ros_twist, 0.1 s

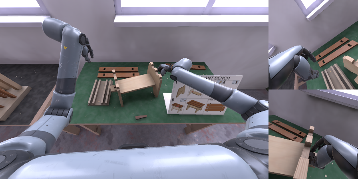R 623 -221 931, 1 35 -93, 100 3 2, 5, tips 17 31 123, 25 60 125, 6 45 64, -14 43 57. L 628 249 1103, 0 0 -100, -100 -1 0, 16, tips 17 -23 123, 26 -69 125, 6 -44 75, -13 -40 67. Base. Camera 124 -4 1442, 59 -3 -81, -6 -100 0

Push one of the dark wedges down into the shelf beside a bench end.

right_twist: {linear: {x: 0.000, y: 0.000, z: 0.000}, angular: {x: 0.00, y: 0.00, z: 0.00}}
right_gripper: {position: 0.014}
right_thumb: {thumb_x: 0.012, thumb_y: -0.033, thumb_z: 0.000}
right_index: {index_x: 0.010, index_y: 0.051, index_z: 0.000}
right_middle: {middle_x: 0.000, middle_y: -0.011, middle_z: 0.050}
right_ring: {ring_x: -0.001, ring_y: -0.021, ring_z: 0.040}
left_twist: {linear: {x: 0.000, y: 0.000, z: 0.000}, angular: {x: 0.00, y: 0.00, z: 0.00}}
left_gripper: {position: 0.017}
left_thumb: {thumb_x: 0.000, thumb_y: 0.000, thumb_z: 0.000}
left_index: {index_x: 0.000, index_y: 0.000, index_z: 0.000}
left_middle: {middle_x: 0.000, middle_y: 0.000, middle_z: 0.000}
left_ring: {ring_x: 0.000, ring_y: 0.000, ring_z: 0.000}
cmd_vel: {linear: {x: 0.000, y: 0.000}, angular: {z: 0.00}}
